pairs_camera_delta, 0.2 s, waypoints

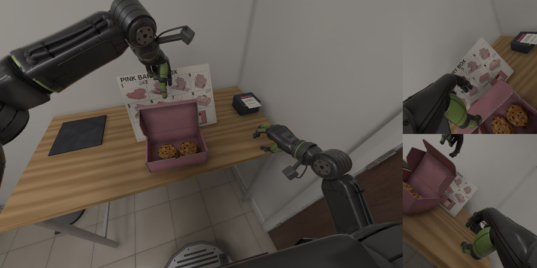R 224 29 569, -24 23 94, -39 -91 12, 35, tips 15 22 124, 24 72 125, 7 71 125, -10 40 67, -21 39 60. L -119 -156 504, 1 70 72, 5 71 -70, 63, tips 15 -7 124, 24 -85 125, 6 -85 125, -10 -40 66, -22 -39 60. Base. Head -12 47. Camera 1422, 0 -68 -73

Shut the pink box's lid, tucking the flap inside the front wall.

R: position x=-1 y=+0 z=+0 rotation rx=+0.0 ry=-0.2 rz=-0.1 grip=-1 thumb thumb_x=+0 thumb_y=+0 thumb_z=+0 index index_x=+0 index_y=+0 index_z=+0 middle middle_x=+0 middle_y=+0 middle_z=-1 ring ring_x=+0 ring_y=+0 ring_z=+0 little little_x=+1 little_y=+0 little_z=+0 | L: position x=-4 y=-2 z=+27 rotation rx=+0.5 ry=-0.1 rz=+0.0 grip=-13 thumb thumb_x=+0 thumb_y=-4 thumb_z=+0 index index_x=-1 index_y=+3 index_z=+0 middle middle_x=+0 middle_y=+3 middle_z=+0 ring ring_x=+0 ring_y=-1 ring_z=+0 little little_x=+1 little_y=+0 little_z=-1 | base forward=+0 left=+0 turn_left=+0.0 | head pan=+0.5 tilt=-0.1
